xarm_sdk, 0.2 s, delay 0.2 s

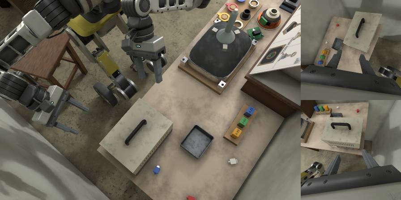R 340 -401 934, 58 27 -77, 42 -91 0, 66. L 421 -162 988, 49 -33 -81, -87 -25 -43, 55. Base. Camera 669 -375 1620, -29 23 -93, 72 69 -5
right.set_servo_cartesian([339.7, -401.0, 933.6, 179.9, -40.0, 24.9])
right.set_gripper_position(509)
left.set_servo_cartesian([420.7, -162.4, 988.4, -152.0, -24.2, -86.4])
left.set_gripper_position(424)
base.move(0.0, 0.0, 0.0)

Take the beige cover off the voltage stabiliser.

right.set_servo_cartesian([339.4, -400.9, 933.6, 179.9, -40.0, 24.9])
left.set_servo_cartesian([422.0, -169.5, 987.2, -152.0, -23.8, -86.2])
